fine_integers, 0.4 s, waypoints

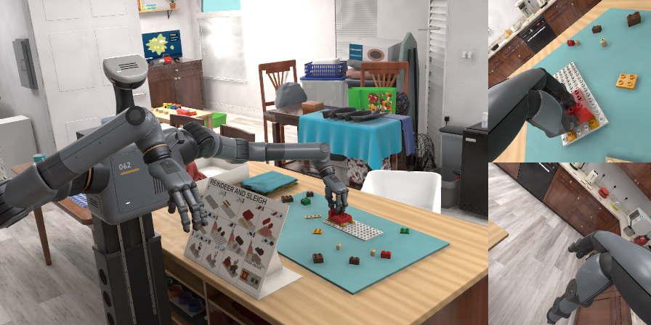R 493 -107 409, 0 0 -100, 100 0 0, 96, tips 17 -13 122, 29 106 123, 6 107 125, -18 107 121. L 188 743 61, 6 -8 -100, -100 7 -6, 10, tips 16 -33 123, 25 -58 125, 6 -59 123, -14 -43 56. Base. Camera 1434 -652 862, -76 58 -30, 63 77 -8
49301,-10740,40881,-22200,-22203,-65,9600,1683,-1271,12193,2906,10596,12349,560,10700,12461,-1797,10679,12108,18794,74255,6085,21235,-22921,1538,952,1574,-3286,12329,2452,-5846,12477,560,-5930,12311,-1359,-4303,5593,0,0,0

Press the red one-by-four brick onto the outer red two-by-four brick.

49495,-10263,40857,-22213,-22215,1,9600,1682,-1266,12195,2905,10594,12350,560,10697,12462,-1797,10676,12109,18701,74290,4826,21136,-22801,1510,0,2073,-6091,11172,2354,-4253,11853,560,-4870,11799,-1343,-4259,5631,0,0,-2
